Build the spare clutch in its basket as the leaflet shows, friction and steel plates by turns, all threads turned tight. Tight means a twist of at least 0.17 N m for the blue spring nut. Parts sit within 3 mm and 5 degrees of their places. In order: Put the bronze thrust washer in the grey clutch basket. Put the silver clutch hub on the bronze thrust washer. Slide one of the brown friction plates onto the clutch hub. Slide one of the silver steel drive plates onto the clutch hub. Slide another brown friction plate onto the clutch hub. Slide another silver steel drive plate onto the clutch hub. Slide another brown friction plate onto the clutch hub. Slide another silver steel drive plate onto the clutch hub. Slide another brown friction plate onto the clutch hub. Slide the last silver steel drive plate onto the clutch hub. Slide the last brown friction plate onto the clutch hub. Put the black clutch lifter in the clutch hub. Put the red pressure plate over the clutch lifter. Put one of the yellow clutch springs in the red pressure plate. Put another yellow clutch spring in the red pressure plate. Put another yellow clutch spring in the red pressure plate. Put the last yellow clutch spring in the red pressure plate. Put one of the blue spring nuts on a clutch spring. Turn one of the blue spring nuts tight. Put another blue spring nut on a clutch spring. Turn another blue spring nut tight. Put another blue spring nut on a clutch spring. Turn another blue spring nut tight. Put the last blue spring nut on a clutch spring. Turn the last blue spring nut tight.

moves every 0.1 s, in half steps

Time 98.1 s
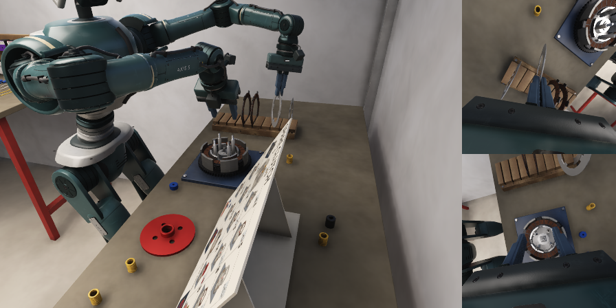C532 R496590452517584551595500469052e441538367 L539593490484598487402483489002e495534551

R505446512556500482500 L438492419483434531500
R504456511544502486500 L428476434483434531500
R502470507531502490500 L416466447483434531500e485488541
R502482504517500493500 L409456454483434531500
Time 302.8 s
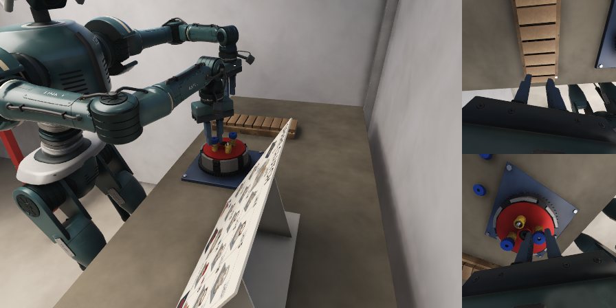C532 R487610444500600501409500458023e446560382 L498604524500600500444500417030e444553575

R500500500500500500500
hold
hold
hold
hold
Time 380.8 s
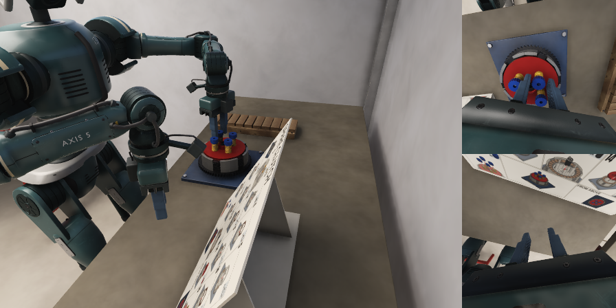C532 R464603364500600500522500402035e399556327 L491610456500600500552500585032e478559529

L500502500501380499500
L500500500500380500500e500500500
L500500500500380500500
L500500500500380500500
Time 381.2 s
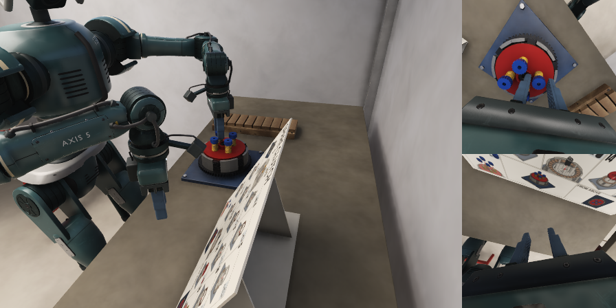C532 R464603364500600500522500402035e399556327 L491610456500600500466500594032e478559529

L500500500500380500500
L500500500500380500500
L500500500501380499500
L500500500501380499500e500502500
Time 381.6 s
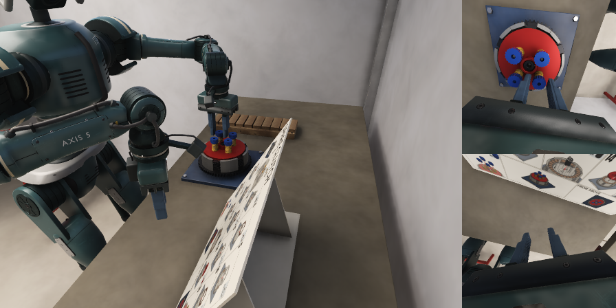C532 R464603364500600500522500402035e399556327 L491610456500600501406500533032e478562529

L500500500500380500500
L500500500500380500500
L500500500500380500500
L500500500500380500500e499504501
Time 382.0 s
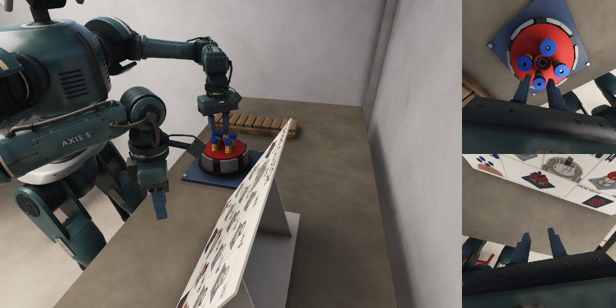C532 R464603364500600500522500402035e399556327 L491610456500600501415500447032e478563529

L500500500499380499500
L500500500500380500500
L500500500500380500500
L500500500500380500500
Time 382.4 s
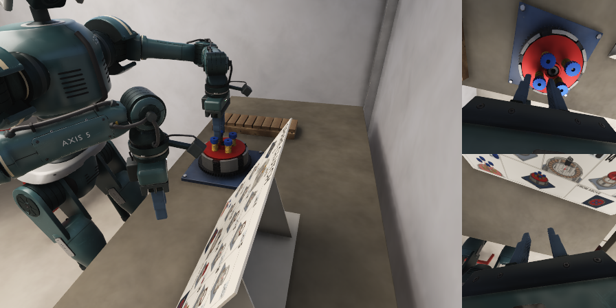C532 R464603364500600500522500402035e399556327 L491610456500600500488500401032e477565528

L499500499500380500500e500506497
L499500499500380500500
L501500499500380500500
L500500500500380500500
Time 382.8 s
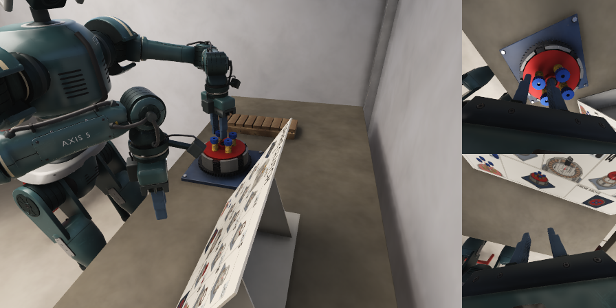C532 R464603364500600500522500402035e399556327 L491610456500600500570500428032e477567528

L500500500500380500500e499506499
L500500500500388500500
L500500500501428499500
hold
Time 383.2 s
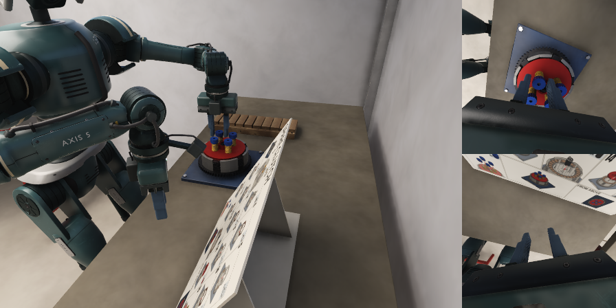C532 R464603364500600500522500402035e399556327 L491610456500600501599500485032e477569528

L500500500500496500500
hold
L501500501500508500468
L500500500500550500500
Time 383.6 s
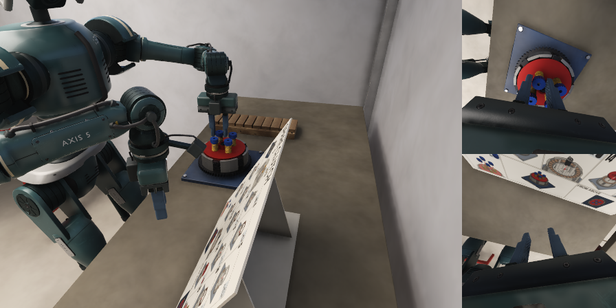C532 R464603364500600500522500402035e399556327 L491610456500600501598500479024e477569528

L500500500500594500500
L500500500500616500500
L500500500500620500500e503484503
L500500500500620500500
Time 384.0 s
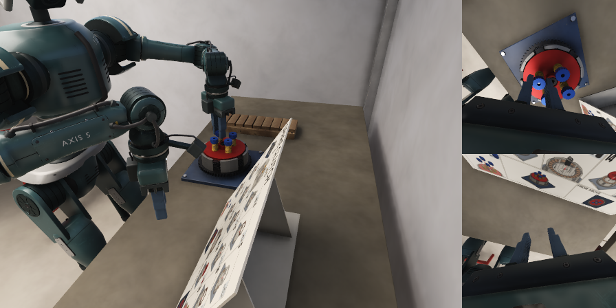C532 R464603364500600500522500402035e399556327 L491610456500600501549500413023e477567528

L500500500500620500500
L500500500500620500500
L500500500500620500500
L500500500501622501500e502488504
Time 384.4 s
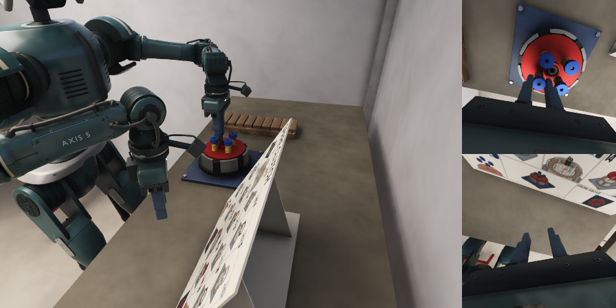C532 R464603364500600500522500402035e399556327 L491610456501600500463500407023e477565528

L500500500501622501500
L500500500501620501500
L500500500501620501500
L500500500500620500500
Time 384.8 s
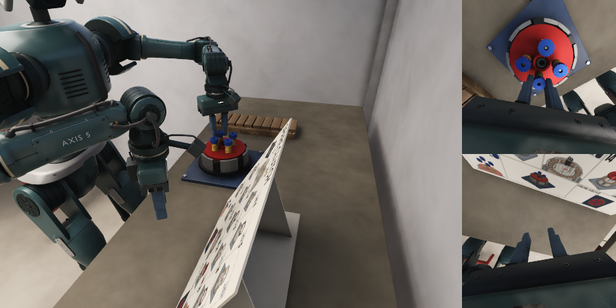C532 R464603364500600500522500402035e399556327 L491610456500600500404500471023e478563529

L500500500500620500500e501488501
L500500500500620500500
L500500500500620500500
L500500500501620501500
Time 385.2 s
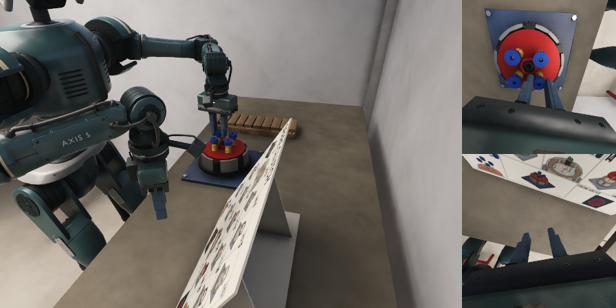C532 R464603364500600500522500402035e399556327 L491610456500600500417500556023e478561529

L500500500501620501500e501488501
L500500500500620500500
L500500500500620500500
L500500500501620501500
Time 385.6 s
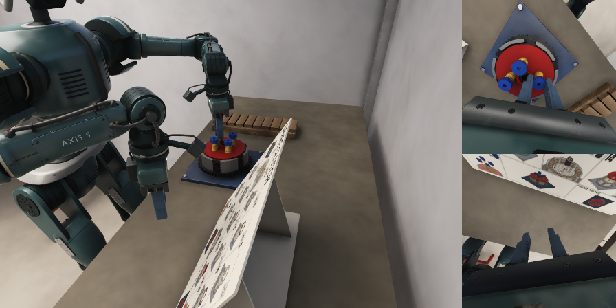C532 R464603364500600500522500402035e399556327 L491610456500600500491500600023e478560529

L500500500501620501500
L500500500500622500500e500492503
L500500500500622500500
L500500500500622500500
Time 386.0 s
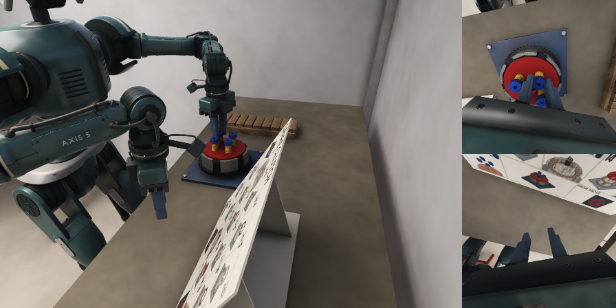C532 R464603364500600500522500402035e399556327 L491610456500600500572500570023e478559529

L500500500500614500500
L500500500500572500500
L500500500500528500500
L500500500500486500500
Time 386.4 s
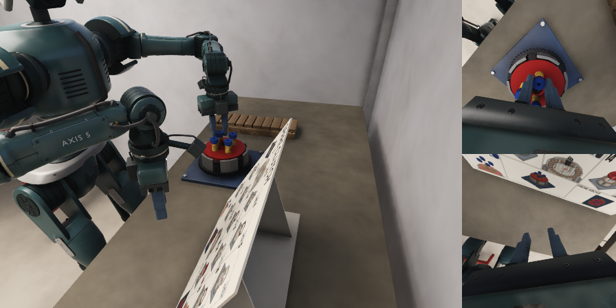C532 R464603364500600500522500402035e399556327 L491610455500600500594500535023e478559529

hold
hold
hold
hold
L501500501500498500513
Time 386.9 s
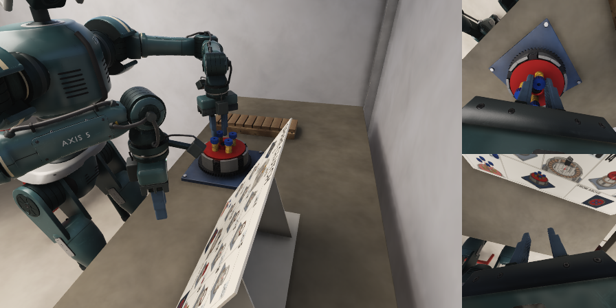C532 R464603364500600500522500402035e399556327 L490610455500600500591500541023e478559529

hold
L500500500500500500500
hold
L499496499
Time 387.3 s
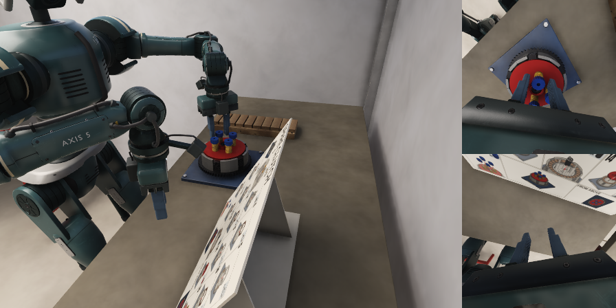C532 R464603364500600500522500402035e399556327 L491610456500600500591500541036e478559529

L500486500500498500500
L501476499500486500500
L505470497500468500500
L511474496500446500500
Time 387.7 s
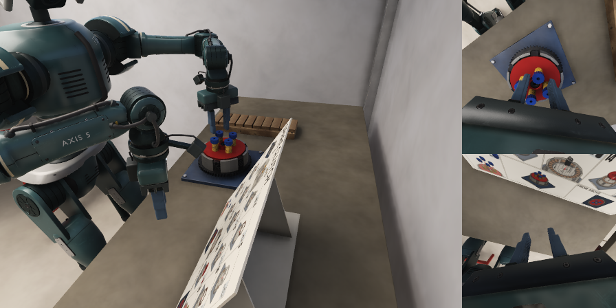C532 R464603364500600500522500402035e399556327 L491605455500600500583500556036e479557529

L517486496500422500500
L521496494500404500500e502496491
L522500493500396500500e502496491
L522502493500394500500
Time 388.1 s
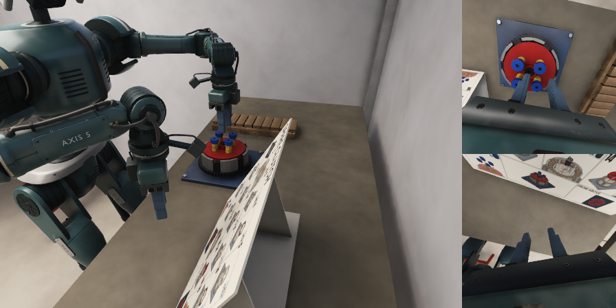C532 R464603364500600500522500402035e399556327 L496604454500600500526500596036e479556527

L522502493500394500500
L522504493500400500500
L518508495500412500500
L514514496500432500500
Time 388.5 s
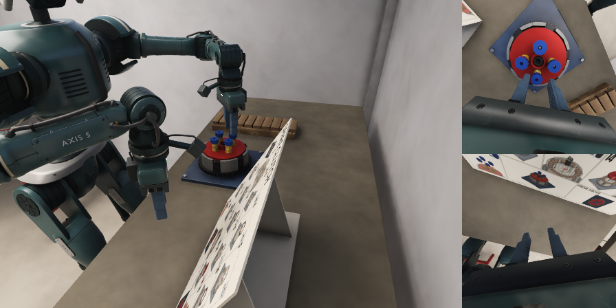C532 R464603364500600500522500402035e399556327 L500605453500600500458500591036e479558524

L510520498500456500500
L506522500501478499500
L501516499
L499510499
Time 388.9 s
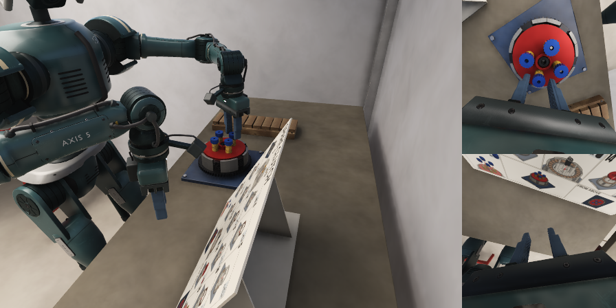C532 R464603364500600500522500402035e399556327 L501609452500600501445500584036e479560524

hold
hold
hold
hold
L499500499500546500464e500492503
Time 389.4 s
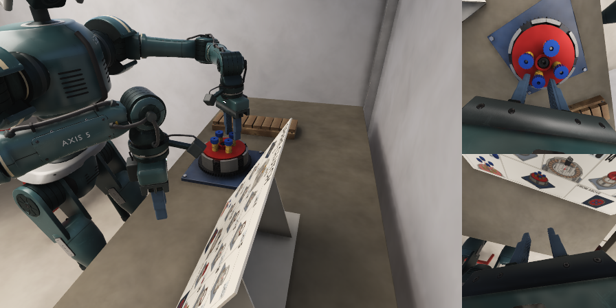C532 R464603364500600500522500402035e399556327 L501610452500600501449500586036e479560524

L500500497499588501500
L500500497500582500500
L500500500500554500500
L500500500500540500500
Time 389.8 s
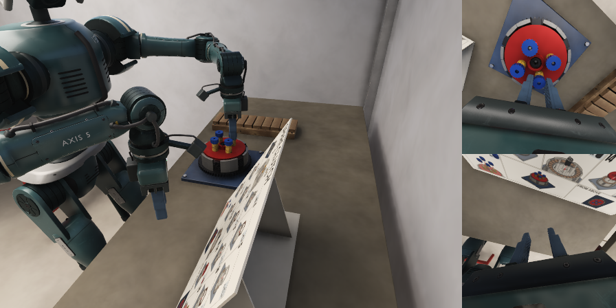C532 R464603364500600500522500402035e399556327 L501610452500600500499500600023e479559524

L500500500500538500500
L500500500500538500500
L500500500500538500500
L500500500500538500500
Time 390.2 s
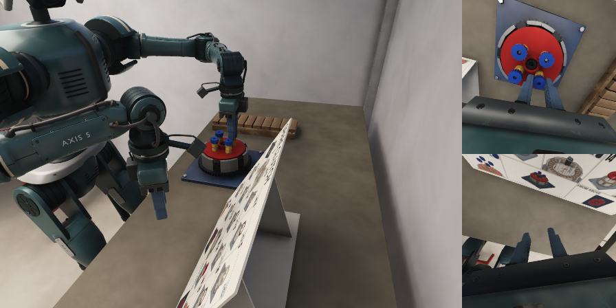C532 R464603364500600500522500402035e399556327 L501610452500600500528500596023e479559524

L500500500500538500500e500494503
L500500500500538500500
L500500500500538500500
L500500500500536500500
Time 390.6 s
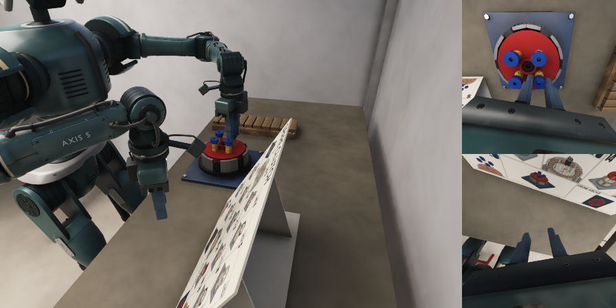C532 R464603364500600500522500402035e399556327 L501610452500600500553500585023e480558524

L500500500500536500500
L500500500500528500500
L499500501500518500500
L499500501500514500500
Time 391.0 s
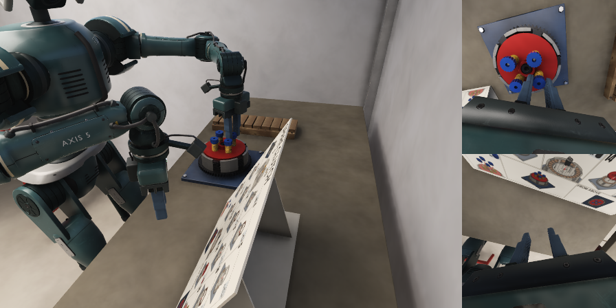C532 R464603364500600500522500402035e399556327 L501610452500600500568500574023e480558524

L499500501500514500500
L500500500500514500500
L500500500500514500500
L500500500500512500500
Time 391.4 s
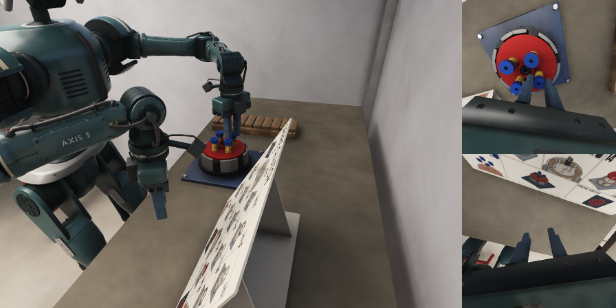C532 R464603364500600500522500402035e399556327 L501610452500600500574500567023e479558524

L500500500500512500500
L500500500500514500500
L500500500500496500500
hold
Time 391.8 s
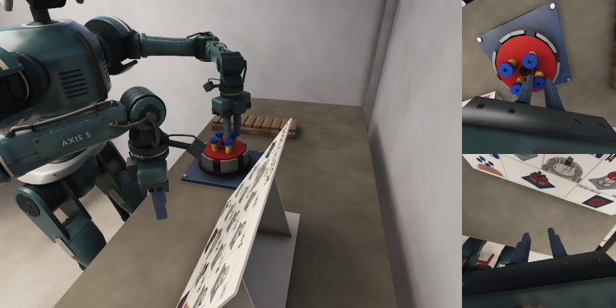C532 R464603364500600500522500402035e399556327 L501610452500600500576500565023e479558524

hold
hold
hold
L501500499500500500513
hold
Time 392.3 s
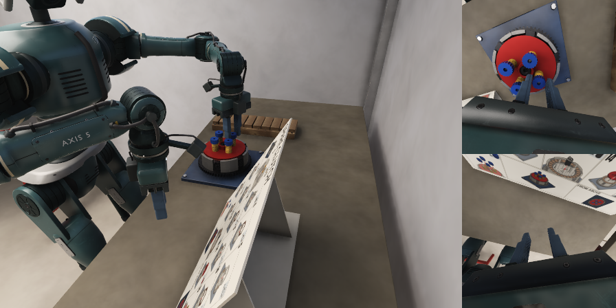C532 R464603364500600500522500402035e399556327 L501610452500600500576500565032e479558524

hold
hold
L499496501500498500500
L499490501
